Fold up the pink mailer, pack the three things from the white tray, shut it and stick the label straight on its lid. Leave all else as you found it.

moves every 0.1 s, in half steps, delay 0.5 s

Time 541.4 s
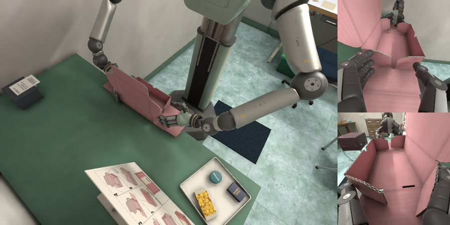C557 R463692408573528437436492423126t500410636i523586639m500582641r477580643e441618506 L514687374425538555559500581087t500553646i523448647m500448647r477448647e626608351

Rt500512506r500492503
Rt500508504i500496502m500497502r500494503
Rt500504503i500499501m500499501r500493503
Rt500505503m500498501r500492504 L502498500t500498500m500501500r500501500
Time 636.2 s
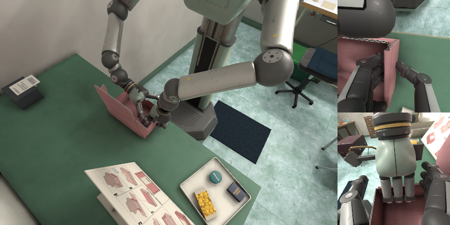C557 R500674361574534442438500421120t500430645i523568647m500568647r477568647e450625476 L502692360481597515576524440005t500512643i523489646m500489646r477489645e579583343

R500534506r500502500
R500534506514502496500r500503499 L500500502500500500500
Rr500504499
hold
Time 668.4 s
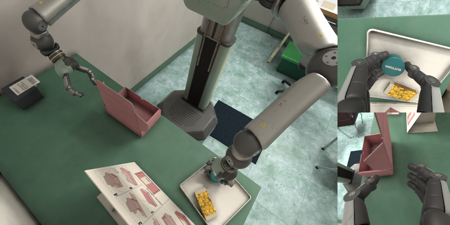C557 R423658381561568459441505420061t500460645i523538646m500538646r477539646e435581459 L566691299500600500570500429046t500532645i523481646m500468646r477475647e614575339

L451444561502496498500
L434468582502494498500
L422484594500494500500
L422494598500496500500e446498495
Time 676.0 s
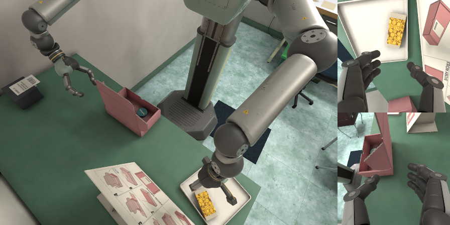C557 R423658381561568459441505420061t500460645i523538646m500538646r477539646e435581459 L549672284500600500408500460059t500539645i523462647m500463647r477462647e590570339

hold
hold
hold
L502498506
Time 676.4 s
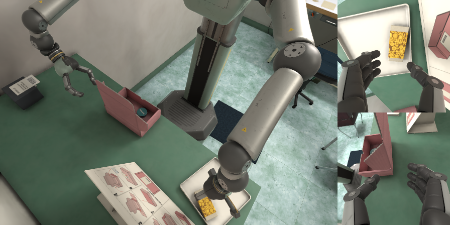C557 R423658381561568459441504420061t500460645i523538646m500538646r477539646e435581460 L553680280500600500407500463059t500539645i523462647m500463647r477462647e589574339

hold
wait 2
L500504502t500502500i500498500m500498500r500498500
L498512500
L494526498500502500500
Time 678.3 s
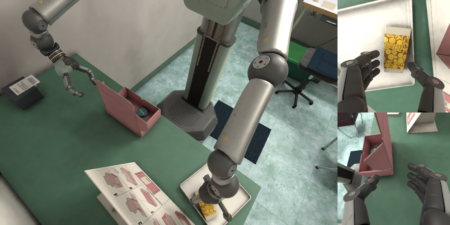C557 R423658381561568459441504420061t500460645i523538646m500538646r477539646e435581460 L551693279500600500407500463062t500541645i523461647m500461647r477461647e578587344

L514496510
L508496508
L506496506
L502498506
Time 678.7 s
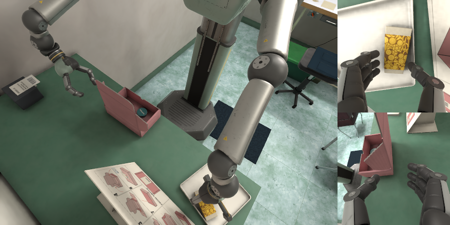C557 R423658381561568459441504420061t500460645i523538646m500538646r477539646e435581460 L552693279500600500407500463062t500541645i523461647m500461647r477461647e579587344

L498502504
L496504502
L498506504
L502508504
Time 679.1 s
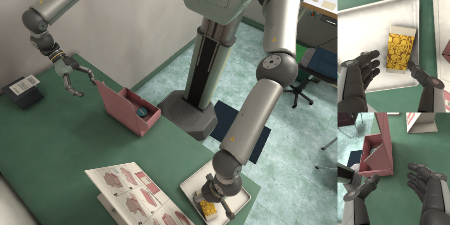C557 R423658381561568459441504420061t500460645i523538646m500538646r477539646e435581460 L554693280500600500407500463062t500541645i523461647m500461647r477461647e583585342

L502506506
hold
hold
hold
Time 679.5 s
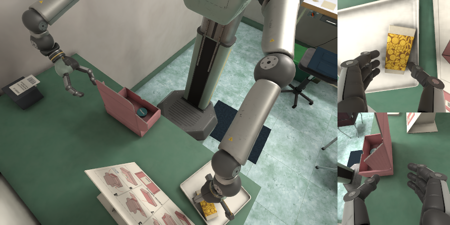C557 R423658381561568459441504420061t500460645i523538646m500538646r477539646e435581460 L553694279500600500407500463062t500541645i523461647m500461647r477461647e581587343

hold
L504498506i500500499
hold
L504498506
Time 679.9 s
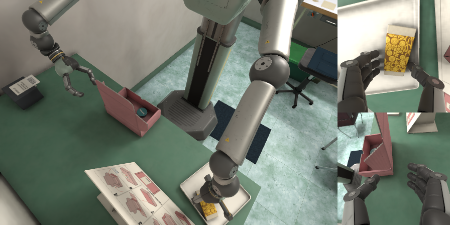C557 R423658382561568459441504420061t500460645i523538646m500538646r477539646e435581460 L553695279500600500407500463062t500541645i523461647m500461647r477461647e580588343

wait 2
Lt500496500i500503501m500503500r500504500
Lt500495500i500505501m500505500r500505500
hold
Lt500495500i500505500m500505500r500505500
Lt500495500i500505500m500505500r500505500
Lt500495500i500505500m500505500r500505500
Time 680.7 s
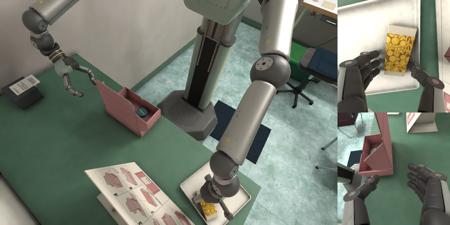C557 R423658382561568459441505420061t500460645i523538646m500538646r477539646e435581460 L553695279500600500407500463061t500540645i523461646m500461647r477461647e580588343

Lt500499500i500505500m500505500r500501500
Li500505500m500501500
Lt500501500i500505500
Lt500499500i500501500
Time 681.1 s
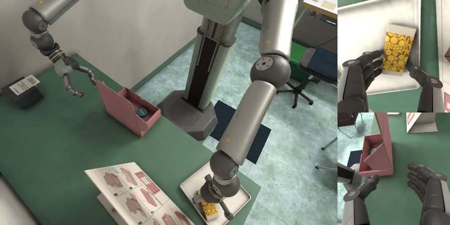C557 R423658382561568459441504420061t500460645i523538646m500538646r477539646e435581460 L553695280500600500407500463052t500536645i523465647m500466647r477466647e580588343

Lt500495499i500501499m500503499r500503499
Lt500490498i500503499m500505499r500504499
Lt500488498i500505499m500506499r500506499
hold
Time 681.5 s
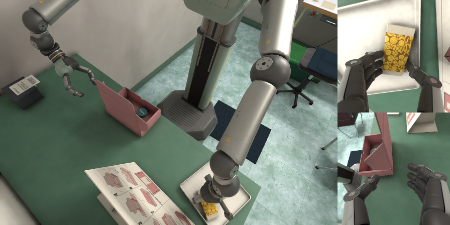C557 R423658382561568459441504420061t500460645i523538646m500538646r477539646e435581460 L553695280500600500407500463050t500535645i523470647m500468647r477467647e580588343

Li500506499m500506499
hold
L502494506
L502488506
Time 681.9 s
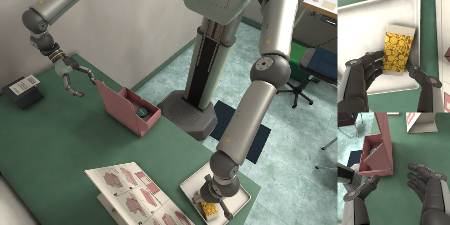C557 R423658381561568459441505420061t500460645i523538646m500538646r477539646e435581460 L553695279500600500407500463048t500534645i523470647m500469646r477468646e580588343

L504474504
L504460506
L504440506
L500420508
L496410514500498500500
L493406524500494500500
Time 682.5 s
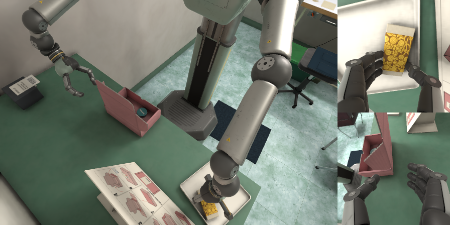C557 R423658381561568459441505420061t500460645i523538646m500538646r477539646e435581460 L553694280500600500407500463047t500534645i523471647m500469647r477468646e581587343

L483422550502482498500
L472452587502466498500
L463476611502454500500
L459490621502450500500
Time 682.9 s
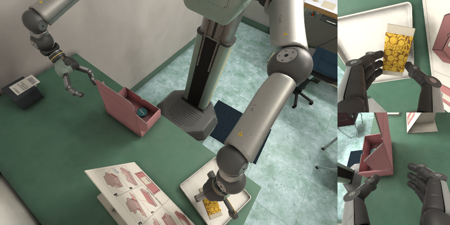C557 R423658381561568459441505420061t500460645i523538646m500538646r477539646e435581460 L553682280500600500407499463047t500534645i523471647m500469647r477468646e588576340

L457496621502450500500
L457498623502448500500e496498498
L459498623502448500500e482494500
L457498625502448500500e470496501
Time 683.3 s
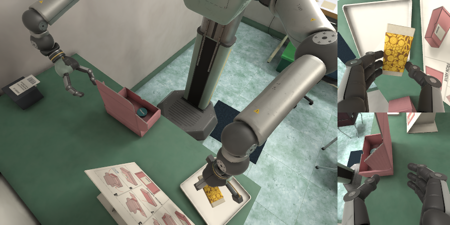C557 R423658382561568459441505420061t500460645i523538646m500538646r477539646e435581460 L549667290500600500413500451047t500534645i523471647m500469647r477468646e599565338

L453500623502448500500e452496503
L449498617502446500500e442500503
L439498611502444500500e428510506
L428502606502442500500e408504516
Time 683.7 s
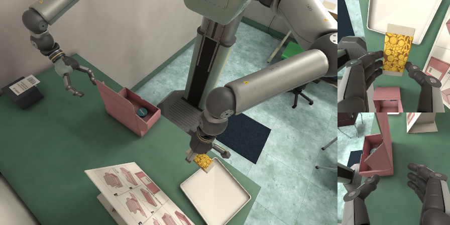C557 R423658381561568459441505420061t500460645i523538646m500538646r477539646e435581460 L538665319500600499441500419047t500534645i523471647m500469647r477468646e603565338

L418504594500440500500e395498522
L406502584500438500500e387498533
L398502578502438500500e383502545
L396504574502438500500e385500553
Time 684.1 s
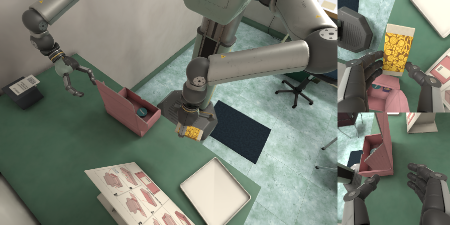C557 R423658382561568459441504420061t500460645i523538646m500538646r477539646e435581460 L529665342500600500472500404047t500534645i523471647m500469647r477468646e596564338

L398504572500438502500e391500563
L400504570498438502500
L397508564500440502500
L399516550500446500500
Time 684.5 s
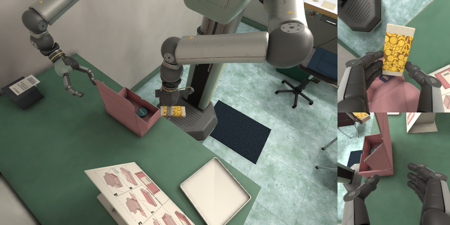C557 R423658381561568459441504420061t500460645i523538646m500538646r477539646e435581459 L510666362500600500516500401047t500534645i523471647m500469647r477468646e574564343

L414528520500460502500
L438544483500478502500
L459554459500492502500
L473558459
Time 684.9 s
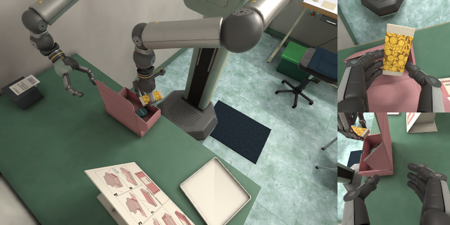C557 R423658382561568459441504420061t500460645i523538646m500538646r477539646e435581459 L484667380500600500564500423047t500534645i523471647m500469647r477468646e545568360

L485562470
L494562488
L500558498
L504548500
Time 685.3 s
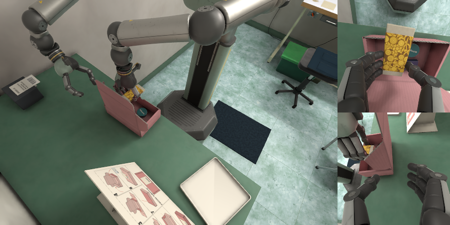C557 R423658382561568459441504420061t500460645i523538646m500538646r477539646e435581459 L467675382501600500581499441047t500534645i523471647m500469647r477468646e533576374

L506532500
hold
hold
hold
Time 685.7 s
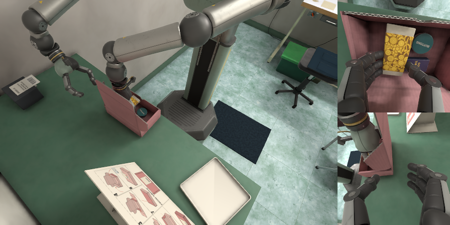C557 R423658382561568459441504420061t500460645i523538646m500538646r477539646e435581459 L463688377501600501581500441047t500534645i523471646m500469647r477468647e530583381

hold
L506520502
L504512504
L502502506
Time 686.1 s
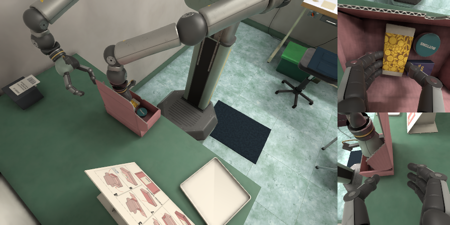C557 R424658382561568459441504420061t500460645i523538646m500538646r477539646e436581459 L463692376502600498581497441046t500533643i523470647m500469647r477468647e527587387

L500494508
L500500508
L500508506
L504516504
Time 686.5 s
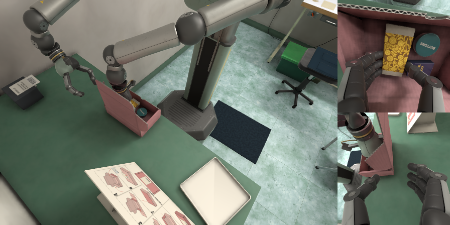C557 R423658382561568459441504420061t500460645i523538646m500538646r477539646e436581459 L463692376502600498581497441046t500533643i523470647m500469647r477468647e527587387

L508520500
L508510498
L508504498
hold
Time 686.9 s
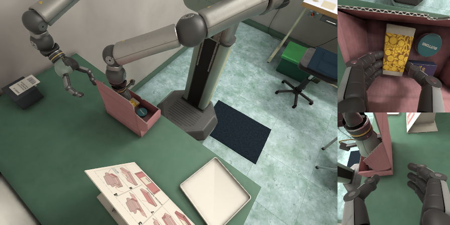C557 R423658381561568459441505420061t500460645i523538646m500538646r477539646e435581459 L462691377501600499581499441047t500533645i523471647m500469647r477468647e528586385

hold
hold
hold
hold
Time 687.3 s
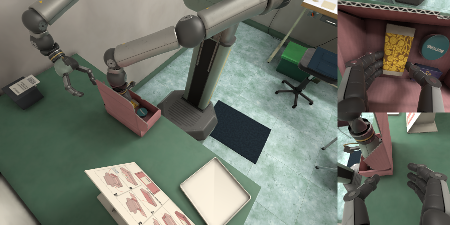C557 R423658382561568459441505420061t500460645i523538646m500538646r477539646e435581459 L462695377501600500581500441047t500534645i523471647m500469647r477468647e528589387

hold
hold
L508496498
hold
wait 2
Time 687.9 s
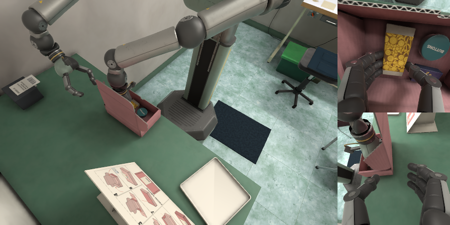C557 R423658382561568459441505420061t500460645i523538646m500538646r477539646e435581459 L462695377500600500581500441047t500534645i523471647m500469647r477468647e528589387

L508500502t500493498i500503499m500504499r500503499
L510498500t500498500i500501500m500501500r500501500
L508490500t500501500i500499500m500499500r500499500
L506478500
L506462500t500501500i500499500m500499500r500499500
L508446502t500501500i500499500m500499500r500499500
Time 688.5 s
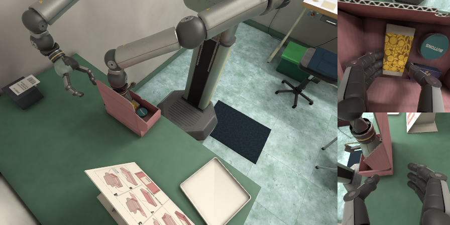C557 R423658382561568459441505420061t500460645i523538646m500538646r477539646e435581459 L462695377500600500581500441047t500534645i523471647m500469647r477468647e528589386

L516432508t500503500i500497500m500497500r500496500
L528422511t500504500i500497500m500497500
L542416511500504502500t500503500i500496500m500497500r500497500e536440435
L556416507500514504500t500501500i500496500r500499500e546426431
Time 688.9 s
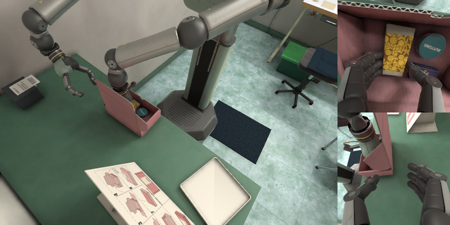C557 R423658382561568459441505420061t500460645i523538646m500538646r477539646e435581459 L463692377500600500581500441050t500535645i523469647m500468647r477467647e530586382

L578426482502536508500e576424416
L591440454502558512500
L601450436502570516500
L602452430504574518500
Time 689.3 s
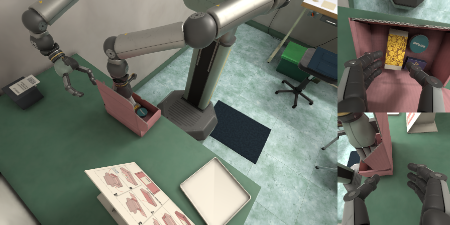C557 R423658382561568459441505420061t500460645i523538646m500538646r477539646e435581460 L466677378499600500581500441055t500538645i523467647m500465647r477464647e536575370

L600454430504576518500
L592456430502576520500
L564456422500578520500
L526458419496578520500
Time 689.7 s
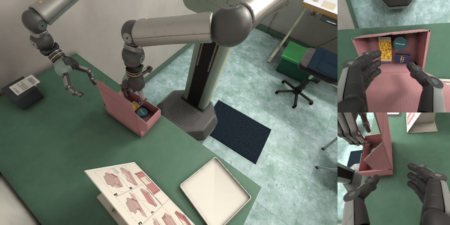C557 R423658382561568459441505420061t500460645i523538646m500538646r477539646e435581460 L483662372492600501558506419056t500538645i523464647m500464647r477463647e559560350

L480462414495576522500
L450470419492572520500
L449478441492554514500
L465484465494534510500
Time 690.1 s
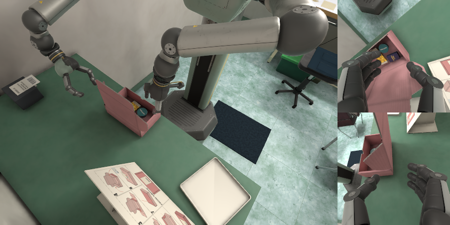C557 R423658382561568459441505420061t500460645i523538646m500538646r477539646e435581460 L503652357480597512504512401056t500538645i523464647m500464647r477463647e588554340

L486490484498516506500
hold
hold
hold
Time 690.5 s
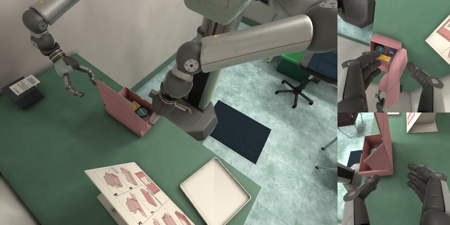C557 R423658381561568459441505420061t500460645i523538646m500538646r477539646e435581460 L498645339475595520451506413056t500538645i523464647m500464647r477463647e585550341

hold
hold
L500500502
L498500504
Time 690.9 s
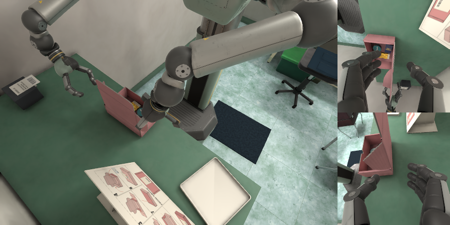C557 R423658382561568459441504420061t500460645i523538646m500538646r477539646e435581460 L494644336474594522441503419056t500538645i523464647m500464647r477463647e583550342

hold
L502500502
hold
hold
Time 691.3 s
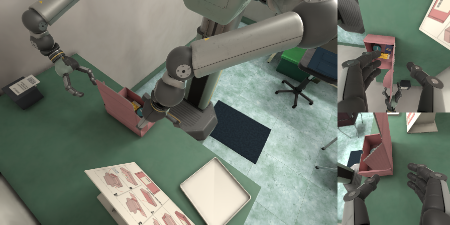C557 R423658382561568459441505420061t500460645i523538646m500538646r477539646e435581460 L494644336474594522442503419056t500538645i523464647m500464647r477463647e583550342

L500502502t500498500i500502500m500502500r500502500
R508498502 L498508502t500495500i500505500m500505500r500505500
R512498502498500500500 L494516504t500491500i500509500m500509500r500509500
R516498500498500502500 L492524506498500500500t500489500i500511500m500511500r500511500
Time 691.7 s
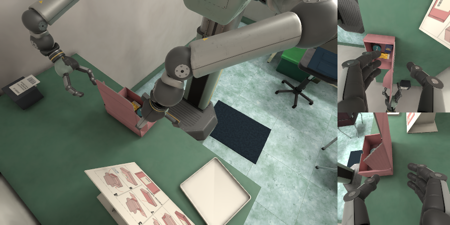C557 R423658382561568459441505420061t500460645i523538646m500538646r477539646e435581460 L494644336474594522442503419056t500538645i523464647m500464647r477463647e582550342

R518496500498500502500 L490530506t500488500i500512500m500512500r500512500
R520494500 L490532508498502502500t500488500i500512500m500512500r500512500
R518496500498500500500 L490532508t500488500i500512500m500512500r500512500
R516496500498500502500 L492528504t500497499i500502499m500502499r500501499
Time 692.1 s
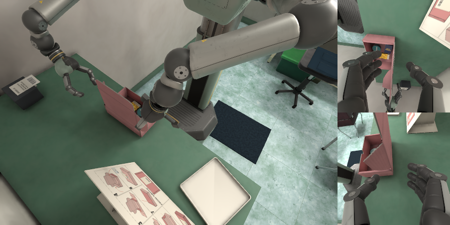C557 R424658381561568459441504420061t500460645i523538646m500538646r477539646e435581460 L493646336474594522442503419052t500536645i523466647m500466647r477466647e582551342

R512496500 L494520504t500488496i500506498m500506498r500506498
R508498500 L498508504t500498500i500503500m500502500r500502500
L500504502t500496501m500504501r500503501
L502500502t500499502i500502501m500502501r500503501
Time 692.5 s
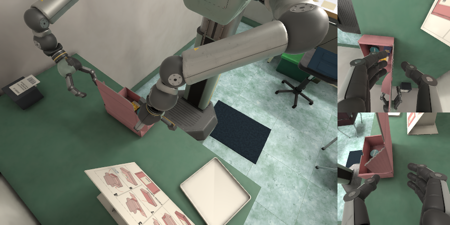C557 R427658380560568458441502419061t500460645i523538646m500538646r477539646e433583465 L490653338474594521441502419023t500522645i523481647m500481647r477481647e578556342

Lt500495498i500503499m500503499r500503499
Lt500484493i500509497m500509497r500509497
Lt500498500i500501500m500502500r500501500
Lt500503502m500499501
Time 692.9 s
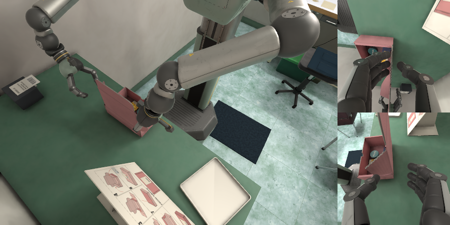C557 R428658380560568458441502419061t500460645i523538646m500538646r477539646e432584466 L489657338473594521441502419014t500517644i523485646m500485646r477484646e576558343

L504498500i500496501m500496501
R506496502 Li500498501
Lm500499500
Lt500501500
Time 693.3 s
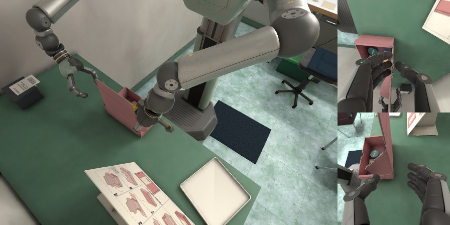C557 R428658380560568458441502419061t500460645i523538646m500538646r477539646e432584466 L489657338473594521441502419001t500509642i523490645m500490645r477490645e576558342

L502496502
hold
R512498500t500503500i500497500m500497500r500497500 Lt500496500i500504500m500503500r500503500
R524498497500502500500t500505500i500495500m500495500r500495500 Lt500495500i500506500m500505500r500504500
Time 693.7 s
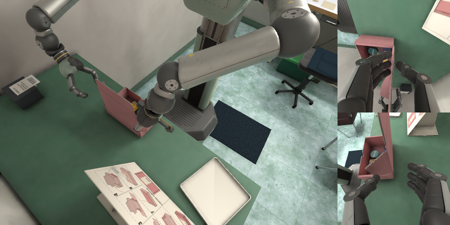C557 R428657380560568458441502419061t500460645i523538646m500538646r477539646e432584466 L489657338473594521441502419010t500514645i523487647m500487647r477487646e576558342

R538496495 Lr500504500
R546496493t500505500i500495500m500495500r500495500 Lt500495500i500506499m500505500r500505500
R546496491t500505500i500495500m500495500r500495500 Lt500495500i500505499m500505500r500505500
R542496487t500505500i500495500m500495500r500495500 Lt500500499r500505500
R536496483t500505500i500495500m500495500r500495500 Lt500496498i500502499m500502499r500502499
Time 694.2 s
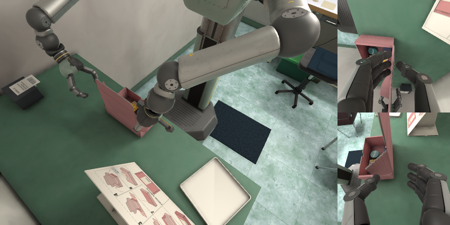C557 R429658380559568458441502419060t500460645i523538646m500538646r477538646e432584467 L489656338473594521441502419009t500514645i523487647m500487647r477487646e576558342

R532496481t500505500i500495500m500495500r500495500 Lt500488494i500505497m500505497r500505497
R528498483t500505500i500495500m500495500r500495500 Lt500481490i500508496m500507496r500507496
R522498485t500501500i500495500m500495500r500495500 Lt500480490i500509496m500508496r500508496
R516498488t500499500i500496500m500496500r500495500 Lr500509496
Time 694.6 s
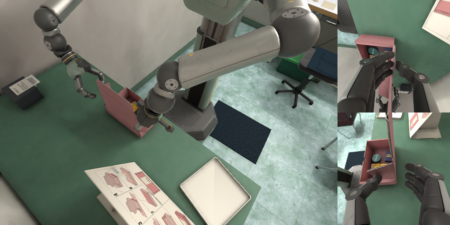C557 R437657378559568457440502420049t500465645i523532646m500532646r477533646e431587472 L489656338473594521441502419000t500510645i523493647m500492647r477492647e576558342

R512498490i500496500m500496500r500495500 Lt500482491
R508498492i500496500m500496500r500495500 Lm500509496
R504498492i500496500m500496500r500496500
R502498494i500496500m500496500r500495500
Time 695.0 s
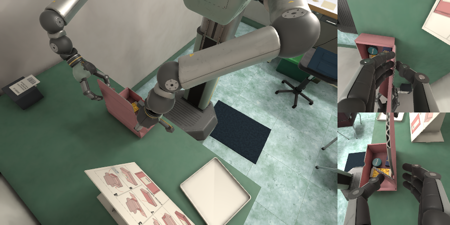C557 R443657374559568457440502420038t500471645i523527646m500527646r477527646e432589472 L489656338474594521441502419000t500509645i523494646m500493646r477493646e576558342

R504498496i500496500m500496500r500496500
R504498498i500496500m500496500r500496500
R504498498i500496500m500496500r500495500
Ri500496500m500496500
